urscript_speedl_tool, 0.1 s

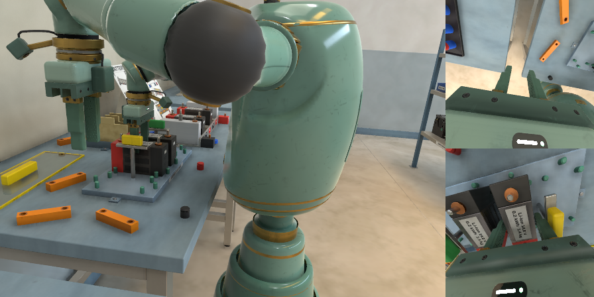R -219 302 943, 0 100 0, -15 0 -99, 60. L -208 163 530, 0 100 1, 14 -1 99, 34. Base. Camera 397, 2 30 95, 100 -5 0

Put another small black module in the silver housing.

speedl(in_tool([0.000, 0.000, 0.000, 0.00, 0.00, 0.00]), a=5) # right
rq_move(154) # right
speedl(in_tool([0.000, 0.000, 0.000, 0.00, 0.00, 0.00]), a=5) # left
rq_move(177) # left
set_base([0.000, 0.000, 0.00])
